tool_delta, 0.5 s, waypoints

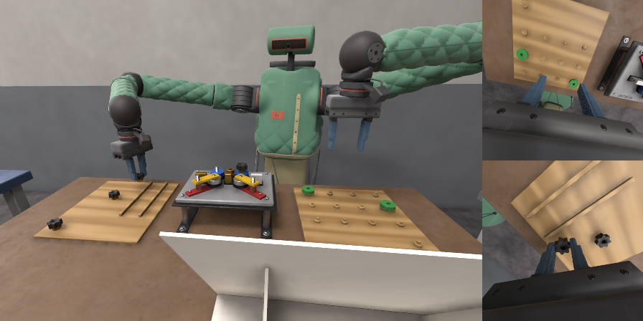R -338 323 674, 0 100 0, -45 0 -89, 27. L 261 187 546, 0 100 0, -100 0 9, 60. Camera 376, 0 38 92, 100 1 0

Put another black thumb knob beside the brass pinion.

R570490420500500422473 L500499500
